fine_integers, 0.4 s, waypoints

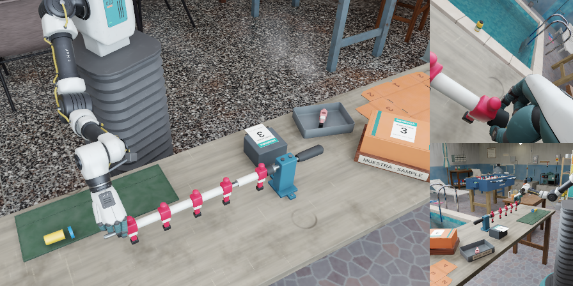R 608 -457 123, 0 0 -100, 94 -33 0, 15, tips 13 26 124, 16 65 125, 6 45 63, -10 42 56, -22 41 51. Base. Camera 1282 -770 1060, -52 53 -67, 73 68 -2
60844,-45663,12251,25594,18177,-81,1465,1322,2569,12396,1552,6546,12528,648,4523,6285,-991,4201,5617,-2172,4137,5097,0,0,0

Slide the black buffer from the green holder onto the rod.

61692,-43355,12243,25598,18215,-16,2,1710,4709,11726,1837,4455,11816,649,4526,6276,-1002,4221,5603,-2102,4056,5160,-5,9,1
